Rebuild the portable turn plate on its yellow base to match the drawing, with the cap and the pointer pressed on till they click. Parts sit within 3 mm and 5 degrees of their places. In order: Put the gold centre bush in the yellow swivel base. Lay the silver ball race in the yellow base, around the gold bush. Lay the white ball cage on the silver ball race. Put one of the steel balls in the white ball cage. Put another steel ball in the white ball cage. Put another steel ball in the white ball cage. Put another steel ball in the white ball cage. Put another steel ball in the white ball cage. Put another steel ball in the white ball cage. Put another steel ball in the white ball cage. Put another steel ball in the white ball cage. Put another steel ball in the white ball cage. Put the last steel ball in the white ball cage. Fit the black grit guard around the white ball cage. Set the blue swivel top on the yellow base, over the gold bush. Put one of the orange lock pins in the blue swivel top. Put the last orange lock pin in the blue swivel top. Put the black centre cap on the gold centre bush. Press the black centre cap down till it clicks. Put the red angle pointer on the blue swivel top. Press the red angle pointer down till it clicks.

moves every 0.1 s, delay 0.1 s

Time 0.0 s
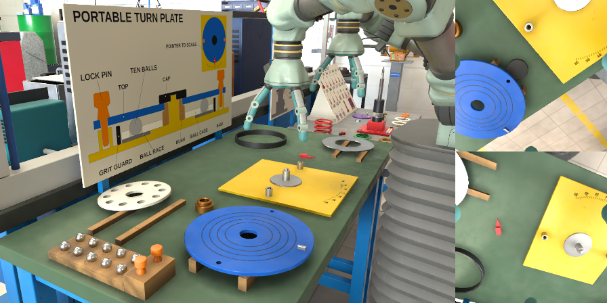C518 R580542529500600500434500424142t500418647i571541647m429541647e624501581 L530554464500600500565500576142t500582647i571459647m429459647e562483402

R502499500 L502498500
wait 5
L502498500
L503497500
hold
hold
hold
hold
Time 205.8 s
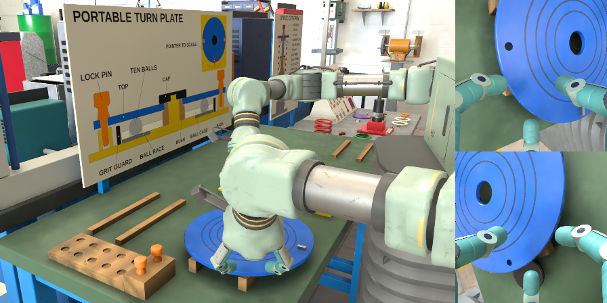C518 R509589451499582443503557582055t500465647i531518647m469518647e558542537 L507589389502582557502442582054t500536647i530483646m470483646e565535316

R502523497 L504522502
R502520493 L504519506
R502514488 L503513511
R502507485 L502507516
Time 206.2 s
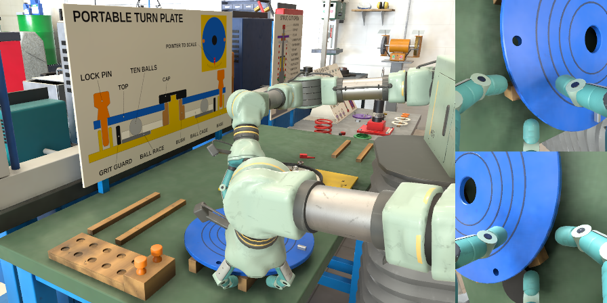C518 R509597449499582443502557582055t500465647i531518647m469518647e557547535 L508597391502582558502442582054t500536647i530483646m470483646e564537316

R501503486 L502502515
R501500491 L502500511
hold
hold
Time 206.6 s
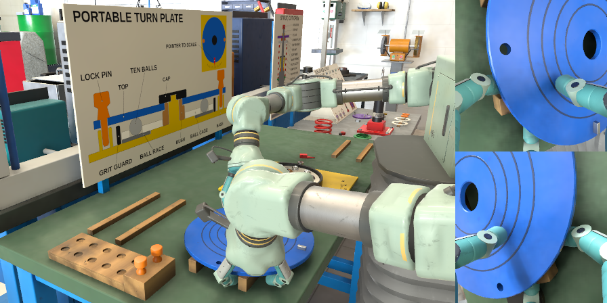C518 R509598446499582443502557582055t500465647i531518647m469518647e556548533 L508598394502582558502442582055t500536647i531482646m470483646e562537317

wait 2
R502494500 L501494500
R502488500 L501488500
R501478501 L501478500
R501468502m500499500 L502468502
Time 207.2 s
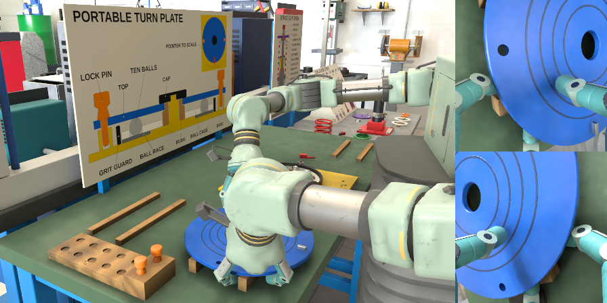C518 R509597445499582443502557582055t500465647i531519647m469519647e556547532 L508597394502582557501442582056t500536647i531481647m469482647e562537317

R503460506 L504460506
R507459513i499497500m501497500 L507460513i499503500
R513470528 L511469528m501503500e489490508
R517481542i499496500m501496500 L516481543i499504499m501503499e482490512
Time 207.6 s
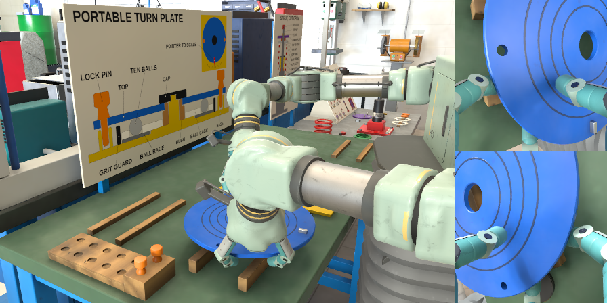C518 R509587447499582443502557582057t500465647i531520647m469520647e556541534 L508587395501582558502442582057t500536647i531480647m469480647e563535317

R520491553i499496499m501496499 L520491553m501504499e476493516
R522495557i499495499 L522495558i499505499
R523497558500499500500i498495499m501496499 L523497558m501504499
R524497557m501496499 L523497558m501504499
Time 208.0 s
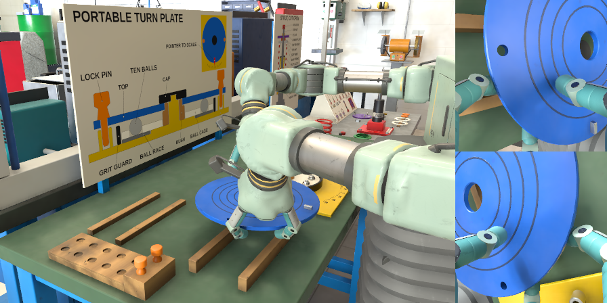C518 R514583462499582443502557582056t500465647i531519647m469519647e563539548 L514583410502582557501443582057t500536647i531481647m469481647e557533321

R524498557i498495499m501495499 L524497558i498505499m501505499
R523498557 L523497558
R523498558 L523497559
R523498558 L523497559e462493543
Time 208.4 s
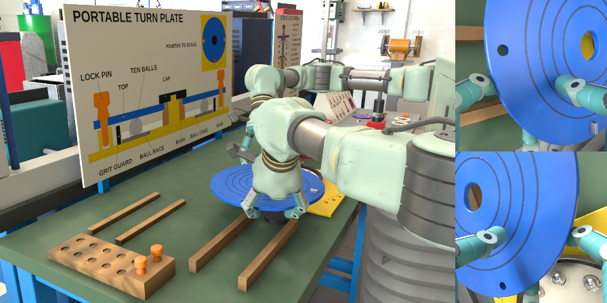C518 R521583480499582443502557582055t500465647i531519647m469518647e574539562 L521583428502582557501443582056t500536647i531481647m469482646e547532329

R523498558i498495499 L523497559i498505500m502505500
R524498557m502496499 L523497558
R523497557 L523497558
R523498557 L523497558i498506499
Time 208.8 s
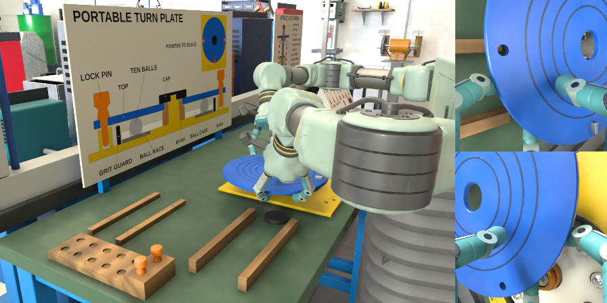C518 R528583499499582442502558582055t500465647i531518647m469518647e587539573 L527583447502582557502443582056t500536647i531482647m469482647e535530343

R523498557i498494499 L523497558
R523499555 L522498557
R520506547 L519506549
R516515536 L515515538
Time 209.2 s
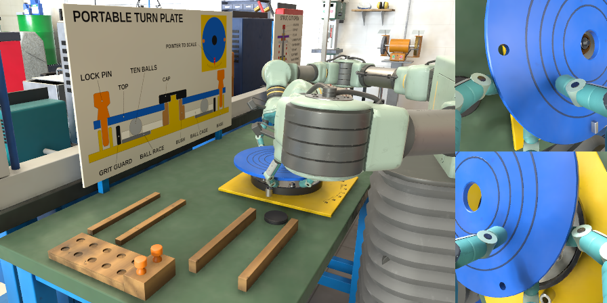C518 R535583517499582442502558582055t500465647i531518647m469518646e600538581 L534583465502582557502443582055t500536647i531482647m469482647e525529362

R510521521 L510520523m502504499
R505521509 L505521511e495513516
R502514501 L502514503
R501507498 L500507499
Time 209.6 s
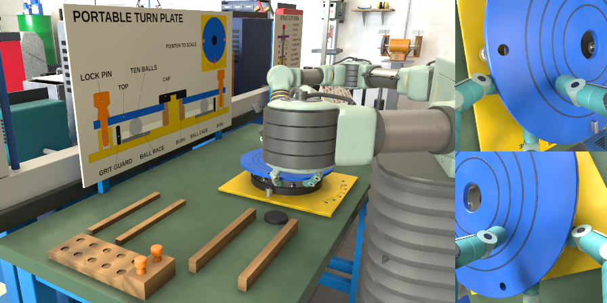C518 R539589527499582442502558582055t500465647i531518647m469518646e607540584 L539589475502582557502443582055t500536647i531482647m469482647e521533373

hold
Li498505498
Lm502504498
hold
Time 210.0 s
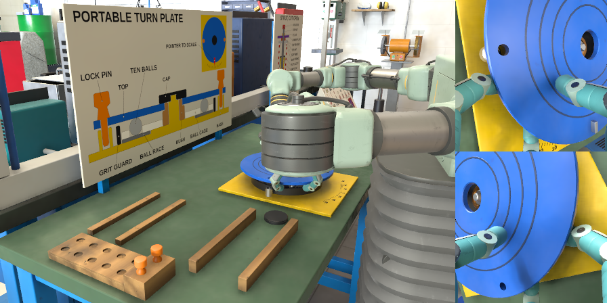C518 R539591527499582442501558582055t500465647i531518647m469518646e607541584 L539591476502582558501442582055t500536647i530483646m469482647e521534374

R501499496m502495500 L499499498i499504499
R500501495 L497501497m502504499
R499503495500500500500 L497503496
R499504495 L497504496m502504500
R500505496 L498505497i498504500
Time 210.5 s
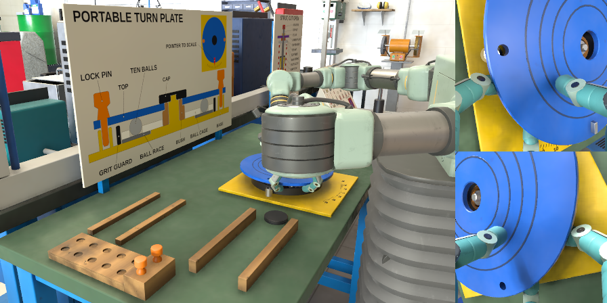C518 R539592527499582442502558582055t500465647i531517647m469518647e606541584 L538592475502582558502442582055t500536647i531483646m470482646e521535373

R501505497 L499505498
R501506497m502496499 L500506498
R501506497i498496499 L500506498
R500505497 L499505499i499503500
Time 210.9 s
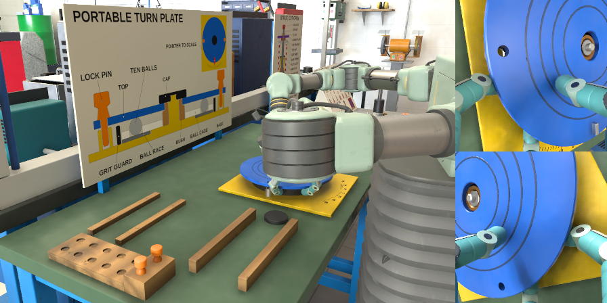C518 R539595527499582442502558582054t500465647i530517646m469517647e606542584 L538595475502582558502442582054t500536647i530483646m470483646e522537373

Rm502497499
hold
R501500498i499498500m501498499 Lm501503500
Ri500498500m501499499 Lm501502500
